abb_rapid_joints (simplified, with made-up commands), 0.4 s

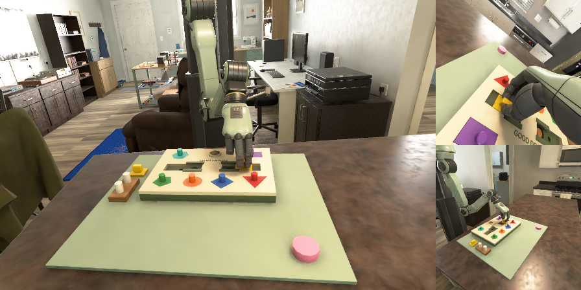R joints -24 7 122 -13 -95 17, 544 179 67, 0 0 -100, 100 4 0, 11, tips 19 41 148, 31 72 150, 8 71 150, -13 51 68. Torso joints 703. Base. Camera 1224 211 426, -90 -14 -41, -12 99 -7
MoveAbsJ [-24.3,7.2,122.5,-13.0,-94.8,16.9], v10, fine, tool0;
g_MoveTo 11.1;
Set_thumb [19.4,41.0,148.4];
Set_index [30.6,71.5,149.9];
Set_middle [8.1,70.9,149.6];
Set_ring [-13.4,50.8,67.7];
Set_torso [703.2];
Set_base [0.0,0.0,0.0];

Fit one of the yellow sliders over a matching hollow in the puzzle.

MoveAbsJ [-20.3,5.9,124.1,-10.8,-94.6,13.8], v80, fine, tool0;
g_MoveTo 0.0;
Set_thumb [20.6,55.3,144.0];
Set_index [29.7,65.2,148.1];
Set_middle [7.7,64.2,146.8];
Set_ring [-13.4,50.8,67.6];
